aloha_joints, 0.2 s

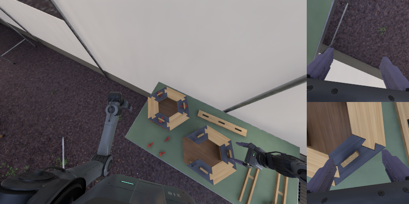R joints 7 108 -58 117 -27 9 -143, 251 -496 969, 11 24 -96, 93 -38 2, 94. L joints -3 1 4 104 6 -100 -10, 410 284 876, 0 0 -100, 0 100 0, 94. Torso joints 549. Base. Camera 214 11 1656, 35 7 -93, 19 -98 0
[-0.060, 0.013, 0.069, 1.807, 0.102, -1.749, -0.168, 1.00, 0.123, 1.892, -1.019, 2.039, -0.471, 0.152, -2.499, 1.00, 0.549, 0.000, 0.000, 0.000]

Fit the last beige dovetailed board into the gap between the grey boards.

[-0.060, 0.014, 0.068, 1.807, 0.102, -1.749, -0.167, 1.00, 0.089, 1.959, -1.120, 2.022, -0.395, 0.121, -2.558, 1.00, 0.549, 0.000, 0.000, 0.000]
